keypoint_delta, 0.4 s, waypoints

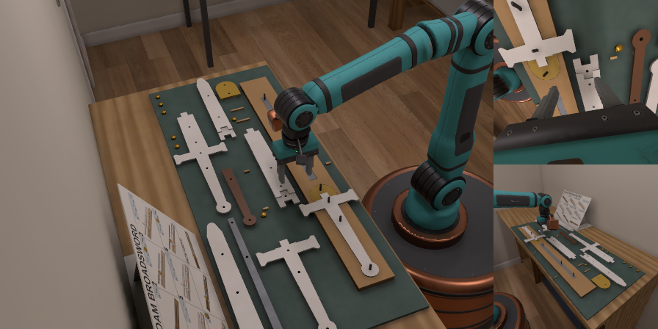R 72 1073 1042, 1 100 -1, -94 0 -33, 68. Base. Camera 1167, -4 70 71, 100 5 0

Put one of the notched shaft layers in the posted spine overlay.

R452520552498500502498500502 B500500500
